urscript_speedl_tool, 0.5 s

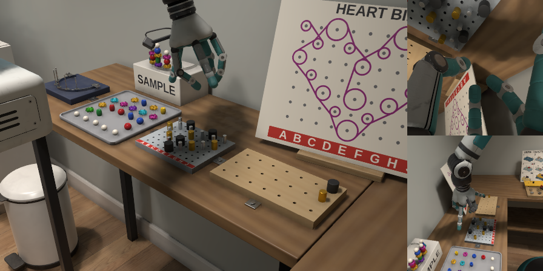R 2 335 899, 31 94 -13, 84 -21 50, 31, tips 0 -23 147, 110 -36 132, 14 19 147, -14 19 146, -112 -36 130. Base. Camera 1280, 0 47 88, 100 1 0

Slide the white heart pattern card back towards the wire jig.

speedl(in_tool([-0.032, 0.072, 0.038, -0.14, -0.27, -0.56]), a=5)
rq_move(205)
set_thumb([0.000, 0.000, 0.000])
set_index([0.004, 0.000, -0.004])
set_middle([0.000, 0.000, 0.000])
set_ring([0.000, 0.000, 0.000])
set_little([0.000, 0.000, 0.000])
set_base([0.000, 0.000, 0.000])
